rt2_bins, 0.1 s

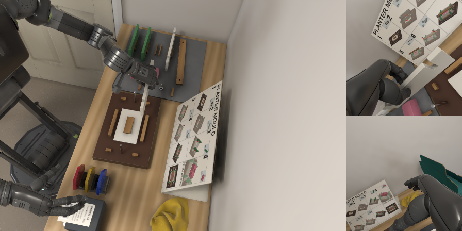R 534 -196 384, 30 82 -48, 94 -33 3, 96, tips 15 -12 123, 21 106 124, 4 106 125, -13 107 122, -28 104 102. L 483 312 185, -10 30 -95, -95 -31 0, 8, tips 15 -34 124, 24 -57 125, 6 -57 125, -10 -43 56, -22 -41 51. Base. Camera 807 -282 1151, -15 47 -87, 88 46 10

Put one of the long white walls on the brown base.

0 128 128 128 128 128 128 0 128 128 128 128 128 128 128 128 128 128 128 128 128 128 128 134 110 127 128 128 128 255 128 128 128 128 128 128 128 128 128 128 128 128 128 128 128 128 128 128
